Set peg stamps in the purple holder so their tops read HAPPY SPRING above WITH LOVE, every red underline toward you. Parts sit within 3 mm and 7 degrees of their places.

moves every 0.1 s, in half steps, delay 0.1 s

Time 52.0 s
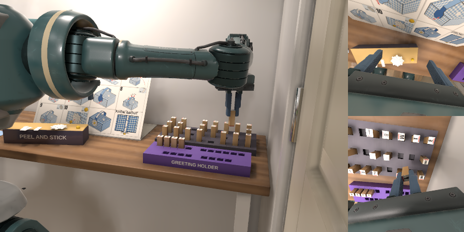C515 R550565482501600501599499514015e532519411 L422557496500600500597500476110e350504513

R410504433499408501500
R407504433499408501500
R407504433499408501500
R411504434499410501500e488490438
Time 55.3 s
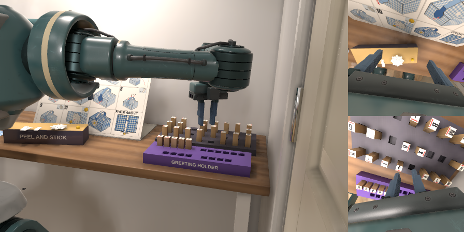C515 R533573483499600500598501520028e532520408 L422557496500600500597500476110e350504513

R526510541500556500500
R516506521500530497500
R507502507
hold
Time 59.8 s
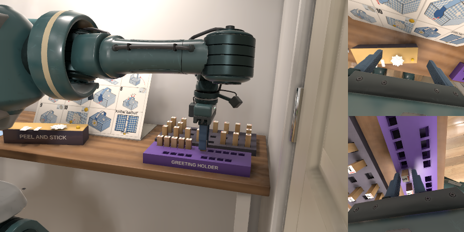C515 R528582455500600500474500404028e526513382 L422557496500600500597500476110e350504513

R500472500
R500448503
R500452524
R499472555
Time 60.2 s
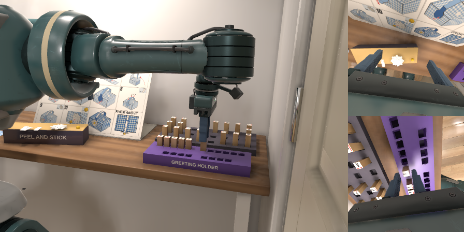C515 R527574457500600500474500404028e527513382 L422557496500600500597500476110e350504513

R498492591
R499502609500498500500
R498508596
R499510568
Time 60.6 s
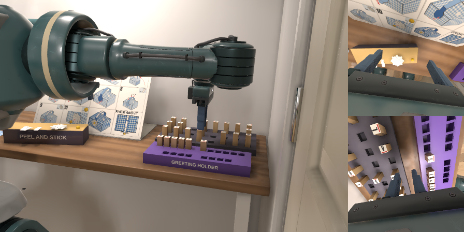C515 R527573478499600500474500403028e531519403 L422557496500600500597500476110e350504513

R500508533
R499504511
hold
hold
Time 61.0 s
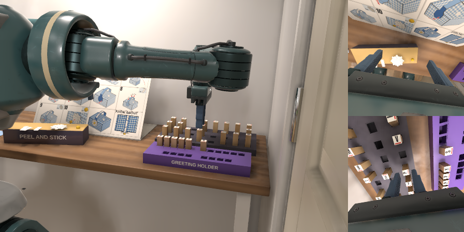C515 R527575482500600500474500403028e532520407 L422557496500600500597500476110e350504513

R500518500
R500536503
R501538501
R501526501500500500472
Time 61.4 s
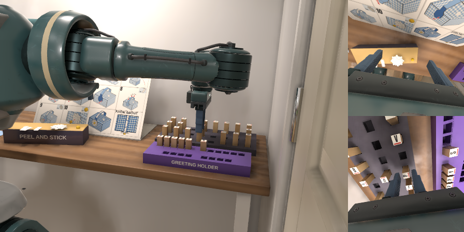C515 R527579482500600500474500403028e532521407 L422557496500600500597500476110e350504513

R500512500
R499504501
hold
R499496499
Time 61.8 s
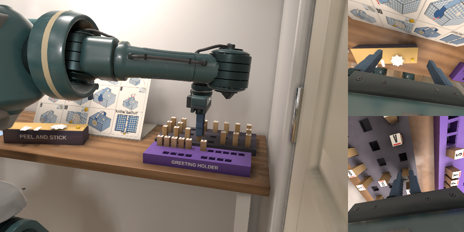C515 R527582482500600500474500403015e532521408 L422557496500600500597500476110e350504513

R500480500
R500458500
R502436496
R504428486
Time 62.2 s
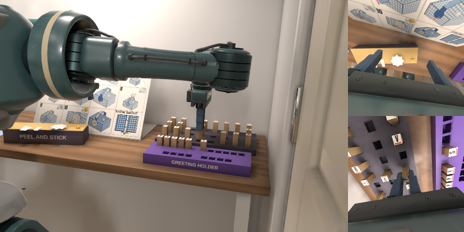C515 R527576482500600500474500403015e532521408 L422557496500600500597500476110e350504513

R508444464
R513470434
R519490405
R521502392e477478391
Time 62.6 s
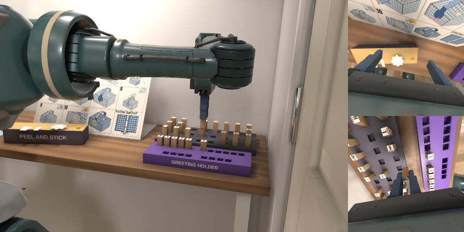C515 R529566472500600500474500403015e531517400 L422557496500600500597500476110e350504513

R518506409e475486409
R513508437
R506506468
hold
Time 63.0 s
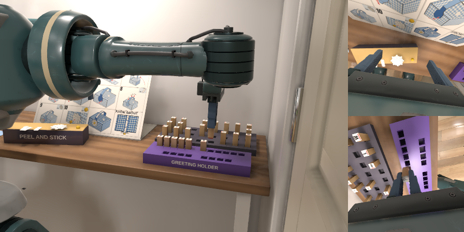C515 R533567454500600500474500403015e526513380 L422557496500600500597500476110e349504513

R500500500
hold
R500504500
R500522500
R503542500
